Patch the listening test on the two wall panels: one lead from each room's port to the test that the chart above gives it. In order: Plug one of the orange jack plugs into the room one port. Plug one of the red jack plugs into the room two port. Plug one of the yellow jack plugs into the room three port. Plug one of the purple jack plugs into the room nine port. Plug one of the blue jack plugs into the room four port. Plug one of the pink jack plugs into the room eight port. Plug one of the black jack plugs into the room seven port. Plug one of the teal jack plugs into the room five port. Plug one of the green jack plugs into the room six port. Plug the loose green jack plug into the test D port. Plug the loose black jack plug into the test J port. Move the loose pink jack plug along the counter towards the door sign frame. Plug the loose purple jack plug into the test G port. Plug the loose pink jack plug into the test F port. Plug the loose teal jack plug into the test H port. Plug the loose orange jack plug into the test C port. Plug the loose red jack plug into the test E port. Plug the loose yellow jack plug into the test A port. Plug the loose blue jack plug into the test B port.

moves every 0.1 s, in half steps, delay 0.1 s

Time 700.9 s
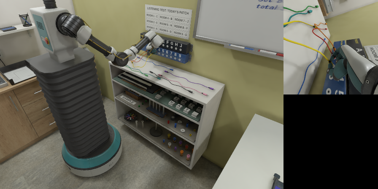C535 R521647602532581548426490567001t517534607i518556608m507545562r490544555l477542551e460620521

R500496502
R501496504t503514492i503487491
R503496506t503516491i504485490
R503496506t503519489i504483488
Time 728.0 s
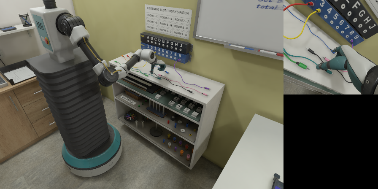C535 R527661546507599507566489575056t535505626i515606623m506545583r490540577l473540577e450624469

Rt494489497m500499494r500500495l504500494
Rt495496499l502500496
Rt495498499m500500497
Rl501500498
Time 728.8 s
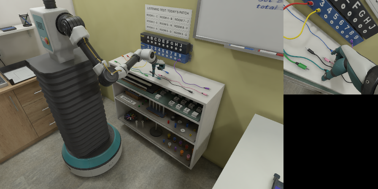C535 R527660546509599506566490574054t516498625i515593627m506543575r490540567l478539560e450624470

R507486511491506489500t500505496i500491486
R507488509491508489500t500509490i500488482
R509488511492508487500t501511483i501490486
R509488511489508488500t500509486i501490495
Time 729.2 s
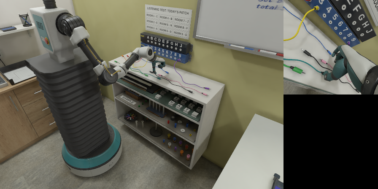C535 R530658548518598498569489571035t516511618i516578610m506543575r490540567l478539560e448629477

R509488511489508488500t500509492i501489499
R508492513491508489500t501510498i502489500
R510492516491508489500t502512499i501495500
R512494514489510488500t501508500i500497500
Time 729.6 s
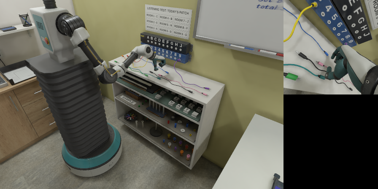C535 R532657551526596490572488568016t517523607i518565608m506543574r490540567l478539560e445633487

R512494516489510490500t500503500
R512498518489508490500t499500498i501491497m500500498r500501498l501501498
R513500520489508490500t500501500i500499500m500501500r500500499l501500500
R515504520489508490500t501504498i501496498m500500499r500500499l501500499
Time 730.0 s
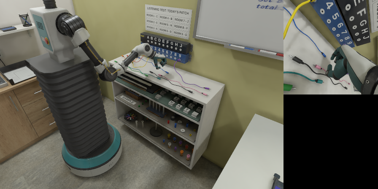C535 R536656554532593481576487564008t517529606i518560606m506543573r490540565l479539559e443635498

R515506522487508492500t500501501i499504502m500500501r500500501l500500501
R515508520485508494500i499503501
R517510521487506494500t500499501
R518514519487506494500i500501500
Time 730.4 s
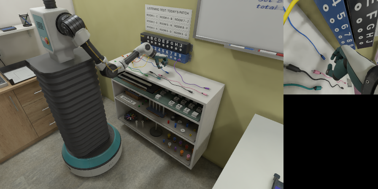C535 R540658558535589470579490560007t517531606i518563608m506543574r490540566l478539560e442635510

R518514519485506494500
R518514517485504494500
R520516513487504494500
R517518508488504496500
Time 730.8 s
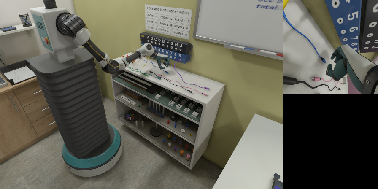C535 R545662561537583459581493558008t517531606i518564608m506543574r490540566l478539560e444632520

R512520504490502497500
R506516501
R502510500
R498502500
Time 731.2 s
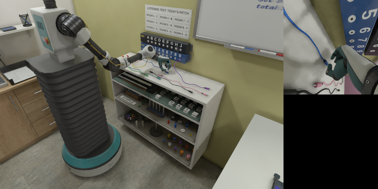C535 R547667562538580454582495558008t518531606i518564608m506543574r490540566l478539560e445630524

hold
hold
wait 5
R496504499
R496514499
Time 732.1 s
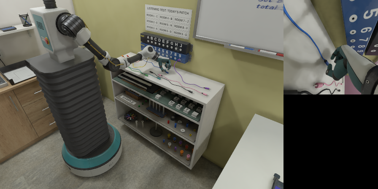C535 R547667562538580454582495558008t517531606i518564608m506543574r490540566l478539560e445630524

R496518499500500502500
R496516499
R498510500
R498506500
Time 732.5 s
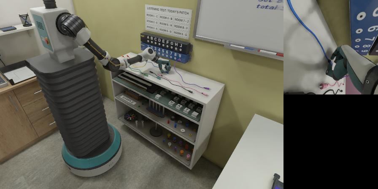C535 R547672561537581454582496558008t518531606i518564608m506543574r490540566l478539560e445630524

hold
hold
Rt501504500i501495500
hold
Ri500495500
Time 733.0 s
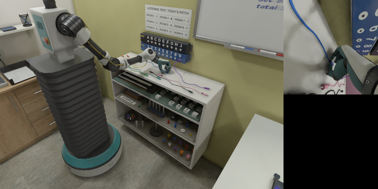C535 R547672561537581454582495558006t517532606i518562608m506543574r490540566l478539560e445630524

Rt500502500i500495500
Rt500498500i500498500
Rt501500499i501498498m500500499r500500499l501500499
Rt501505497i501495496m500500497r500500497l501500497
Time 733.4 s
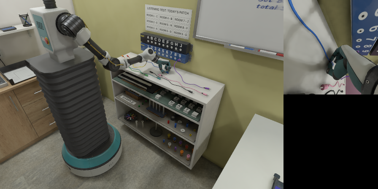C535 R547672562537581454582495558002t517534606i518558608m506543574r490540566l478539560e445630524

Rt501508496i501493496
Rt501507497m500500497r500500497l501500497
Rt501508497i501491497m500500497r500500497
Rm500500497r500500497l501500498
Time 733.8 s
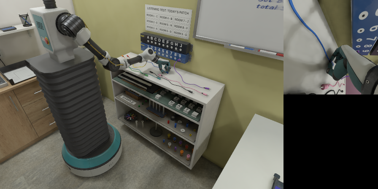C535 R547672561537581454582495558001t517535605i518558607m507543571r490540563l479539557e445630524

Ri502491496m500500497r500500497l500500498
hold
R498496498t501511495i502490494m500500497r500501497l500500498
R496482499498498502500t502517491i503484490m500500497l500501498
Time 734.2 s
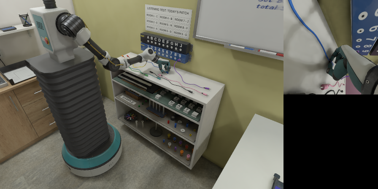C535 R547672561537581454582495558001t517534606i519557608m507543567r490540560l479539554e445630524

R494466501497492504500t503519489i504483488
R495462505497480508500t502516491i503485491m500501498r500501498l500501499
R493470507496468512500t501511494i502489494m500501498l500501498
R491472509496460516500t501510495i502490495r500501499
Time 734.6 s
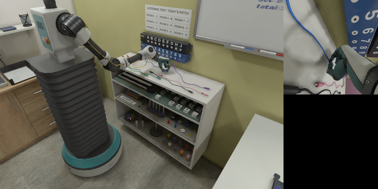C535 R547667562537581455577499563001t517535606i518557608m507544564r490541557l478540552e446630523

R489472509496456516500m500501499r499501499l500501499
R489472509496452514500i502490494r499502499
R486474510496450512500t502513493i502488492
R484470510499450510500t502515492i503486491r500501500
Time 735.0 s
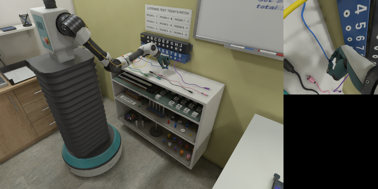C535 R545663564541584466553509584001t517535606i518557608m507545562r490542556l478542550e449630518

R483472510501450510500t502516491i501484490
R480472511501450508500t503517490i499483488
R478472513501452506500t505519489i503481486
R476472515503452505500
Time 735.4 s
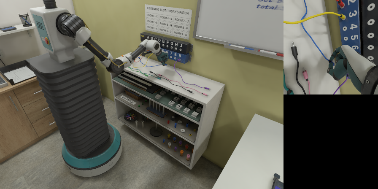C535 R542657567545587481517512598000t516536606i519557609m507545562r490543556l478542550e454628511

R477470517506450503500
R475470521508450503500t505519488
R474470527510450501500
R472472530512452502500
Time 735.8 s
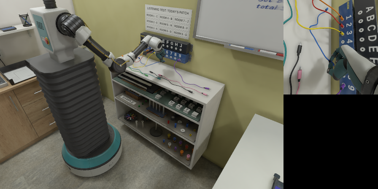C535 R537652572547588502480509598001t517535606i519557609m507545562r490543556l478542550e459625506

R471474532512452500500
R469476536514454500500
R466482540516456500500
R467488538518462500500
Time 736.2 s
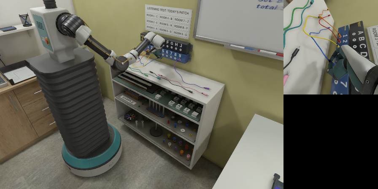C535 R531647580542587526447500585001t517535607i519557609m507545562r490543556l478542550e463621507

R469494536516470500500
R476496531512478500500
R482500526508484499500t503516491i503484489
R490504517506490501500t503511494i503488492m500500499r500501499
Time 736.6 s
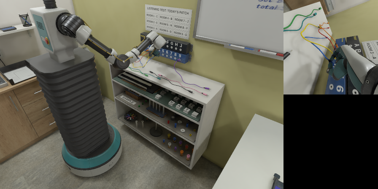C535 R525646589533583545428491569001t517535607i519557609m507545562r490543556l478542550e464620510

R497504508t502509495i501490493
R499500504
Ri502491494m500500501
hold
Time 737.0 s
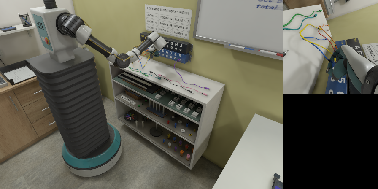C535 R524647591531582548425489566001t519535607i518557608m507545561r490544555l478542550e464619512

hold
R500498502496498501500
R503500505494494503500
R505500509491490505500i502490494r500499500
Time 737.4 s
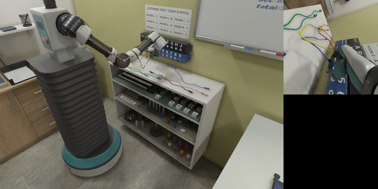C535 R525647591530583548425490566001t519535607i518557608m507545562r490544555l478542550e464619513

R503502508491490505500
R501500506493492505500
R500498502495494503500
hold
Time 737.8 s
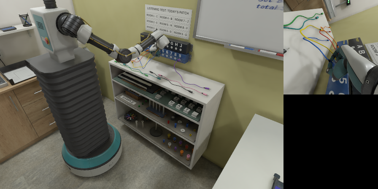C535 R526648593524586545421490561001t519535607i518557608m507545562r490543555l478542550e467613520

R498496500
R498496500498500500500
R498496502
hold
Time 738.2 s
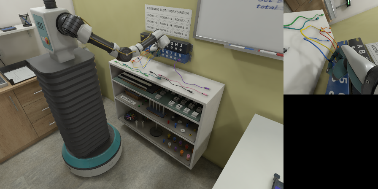C535 R526648593523587544421490560001t519535607i518557608m507545562r490543555l478542550e468612522

hold
R498496502502500500500
R499496506
R503496506
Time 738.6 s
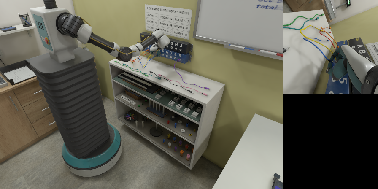C535 R526649594522587544421490560001t519535607i518557608m507545562r490543555l478542550e468612522

R503496506500498500500
R503496506
R501494506500500500500
R499494504
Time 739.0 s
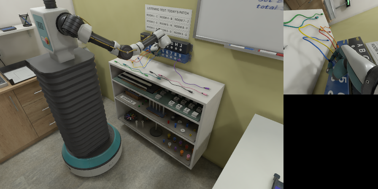C535 R527649595522587545420490559001t519535607i518557608m507545562r490543555l478542550e469609525

R498496502
R498496502
hold
hold
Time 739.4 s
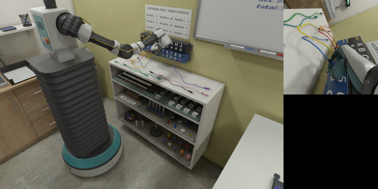C535 R528648596522587545420490559001t519535607i518557608m507545562r490543555l478542550e469608526

R498494500t500509495i502491495
R498492500t499507496i501493496
R498492500t499506497i501494497
R498492502t499505497i501495497
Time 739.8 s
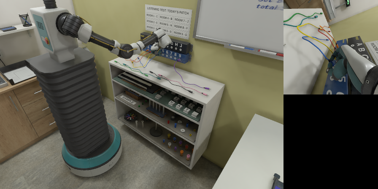C535 R528648596522587544420490559001t518535606i519557608m507545562r490543555l478542550e469608526

Rt499504498
R498494502r500500501
Ri501496498m500500501l501500501
hold
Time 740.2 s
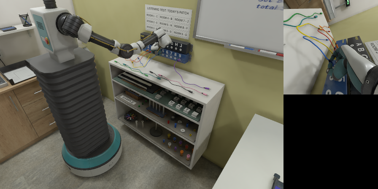C535 R528648596522587544420490559002t518534606i519556608m507545562r490543556l478542550e469608526

Rt500507497i501494497m500499502r500500501l501500501
R496496499504506499500t501512494i502489494m500499502r500499501l500499502
R496496499507510495500t502519489i504483489l500499501
R494498499509506493500t502521487i503481487m500500499
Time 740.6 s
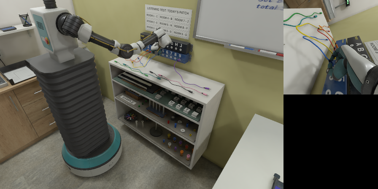C535 R528647596523586545421489561001t518534606i519556608m507544565r490543557l478541552e469609525

R494496499509502493500t501517490i502485490m500501498r500501498l500501498
R498494500509502491500t501513493i502489493m500501498
R498494500509502491500
R498494500509502491500t501514492i503488492
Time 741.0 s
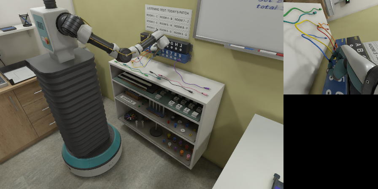C535 R528648596529582549423489563001t518534607i519556608m507545563r490543556l478542551e467614520

R498496500509500493500t501516490i503486490
R502496502t502519489i504483489
R503494505502500498500t502521487i504482487
R503494506t502523485i504480485
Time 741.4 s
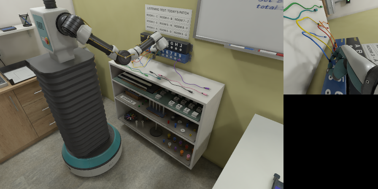C535 R529648596532578554423489562001t518534607i519556608m507545563r490543556l478542550e466616518

R505494509t503525483i505478483
hold
hold
Rt502525482
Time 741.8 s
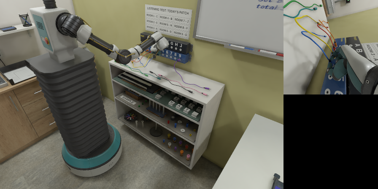C535 R529647597533578554423489562001t518535607i519556608m507545563r490543556l478542550e466615519

hold
hold
R498494500t501520488i503482488
R496494499t500507496i501493496
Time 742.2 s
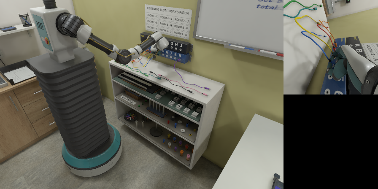C535 R529647597533577554423489562001t518535607i519557608m507545563r490543556l478542550e466615519

Rt500499500i500501500
R496496497t500496500i499503500
R496496497t500495500i500504500
Rt500497500
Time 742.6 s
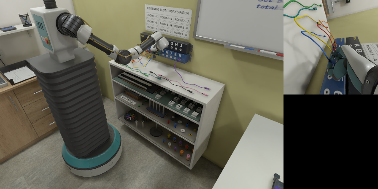C535 R529647597533577554423489562003t518533607i519558609m507545563r490543556l478542550e466615518

R493498495495500503500t500501500i500503500m500499504r500499502l500499501
R489500492493500505500t499505500i500494500m500498512r500497510l501497509
R487502490495500503500t499505499i500494499
R487502490498498502500t499505499i500494499
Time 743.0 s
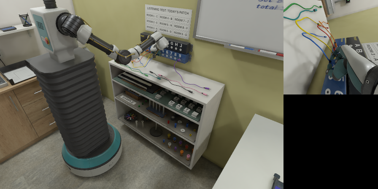C535 R529647596532579552423489563004t518532607i519560609m507544568r490541559l478540553e466615518

Rt500499499i500499499
Rt501501498i501497498m500500499l500501500
Rt501502498i501496498m500500497r500500497l501500497
R498496502t501503499i501496498m500500497l501500497
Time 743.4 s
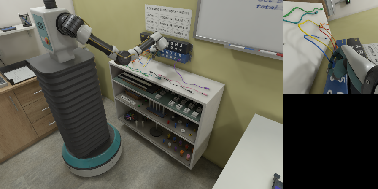C535 R527648595530580552422489562000t518535606i519555607m507543574r490540566l479539559e466616517

R499496504t500504499i500496498m500500497r500500497l501500497
R501494506m500500497r500500497l501500497
R503494508t500504499i501495498m500500497
R505494511t500505498m500500497r500500497l500500498
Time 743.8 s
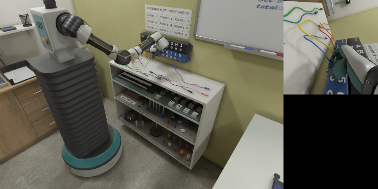C535 R527648595530580551422489562000t518536605i519554607m507543570r490540562l479539555e466616518

R506494513t500506498i501493497m500500497r500501497l500500498
R508494513t500507498m500500497l500501498
R508492515m500500497r499501498
R510492516l500501499
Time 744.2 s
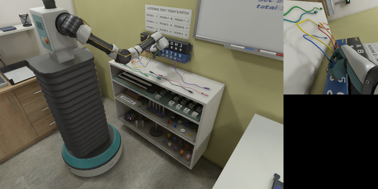C535 R528648596530580551422489562000t519536605i519554607m507543566r491541558l479539553e466614519

R508496513m500501498r500501499l500501499
hold
hold
R501494504m500501499r499501499l500501499
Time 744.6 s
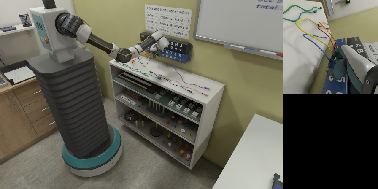C535 R528648597530580552422489562000t519537605i519554607m507544563r490541557l479541551e467614521

R496494497l500501500
Rt499504499i501497498m500500502r500500501l500500501
R496496499t499498500i500504499m500499506r500499503l501498505
Rt499495501i499508500m500498508r500498508
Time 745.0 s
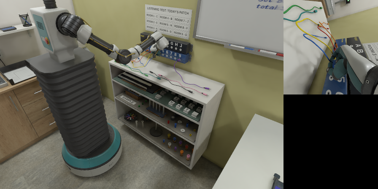C535 R528648596530580552422489562000t519537605i519554608m507545563r490542556l478542551e466615519

Rt499494501i499509500m499499508r500499505l501498506
Ri499505501m499500506l500499504
R496494499m500500502r500500502l500500503
R491476493m500500501r500500502
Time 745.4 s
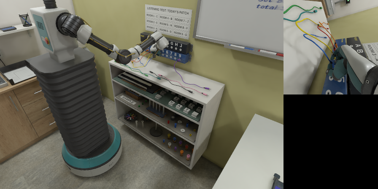C535 R528648596531580552423489562006t518531606i518562607m506543573r490540563l479539558e466615519

R484460482500504502500r500500502
R485464464496512514500t500501500r500500502
R489480448492524527500t500499500i500501500r500500501
R496494443491534539500
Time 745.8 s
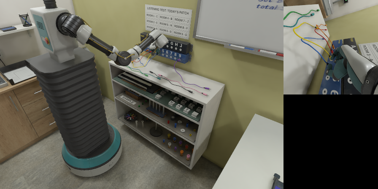C535 R526642592529582549426487566007t518531606i518563608m506543574r490540566l479539560e466616513

R502504442490540543500
R504510444490546543500
R500514443488548543500
R495518445490548541500
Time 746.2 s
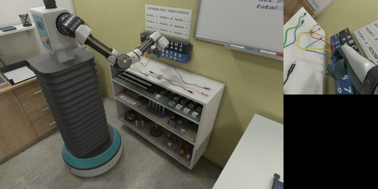C535 R526644579515592536454474585008t518530606i518564608m506543574r490540566l479539560e467617500

R494524443490548541500
R494530441490548541500
R496534441490550541500
R500538443491550539500
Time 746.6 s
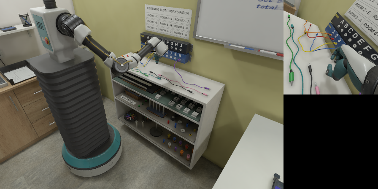C535 R525649566497596526496474596008t518530606i518564608m506543574r490540566l479539560e465618486

R507538448491550539500
R516536456493550535500
R523536463496548532500
R528532476498544528500
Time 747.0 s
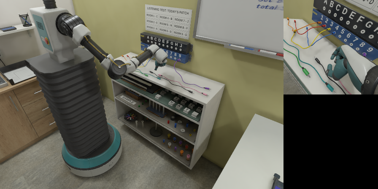C535 R526658555479595525539485591008t518530606i518564608m506543574r490540566l479539560e462617476

R528526488501536522500
R523524497502526514500
R516522500501518508500
R508516501
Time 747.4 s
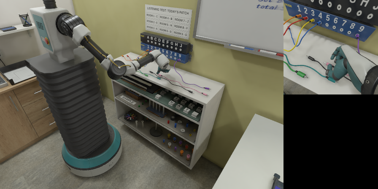C535 R532665551470590532564494577008t518530606i518564608m506543574r490540566l479539560e462618478

R500510500
hold
hold
hold
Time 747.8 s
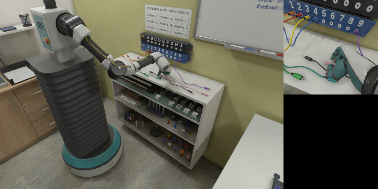C535 R533668551470589533567495574008t518530606i518564608m506543574r490540566l479539560e462619480

R496508499498500498500
R496520499
R498520502498498500500
R499512504
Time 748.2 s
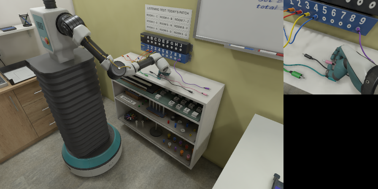C535 R533671551471590532566495575008t518530606i518564608m506543574r490540566l479539560e461620481

R501506504
R503500506
R505498509t499501500
R505498511
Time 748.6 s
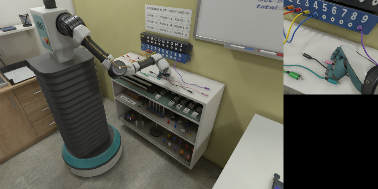C535 R534673552470590532566495575009t518530606i518564608m506543574r490540566l479539560e461620484

R503502506
R500506502
R496506499
R496506499t498500501
